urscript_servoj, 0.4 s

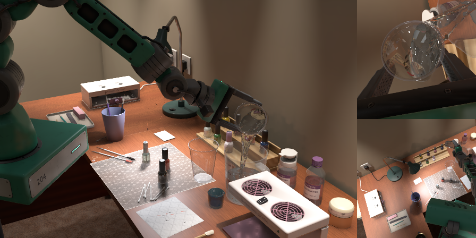R joints -28 5 45 90 -6 -20 85, 616 337 223, 72 49 -49, -40 -28 -87, 78. Torso joints 542. Camera 766 -790 713, -28 87 -40, 95 30 -1
servoj([-0.4942, 0.0824, 0.7800, 1.5782, -0.1015, -0.3543, 1.4783])
rq_move(75)
set_torso([0.542])

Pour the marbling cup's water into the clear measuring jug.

servoj([-0.4358, 0.0810, 0.8247, 1.5977, -0.2073, -0.5119, 1.5224])
rq_move(84)
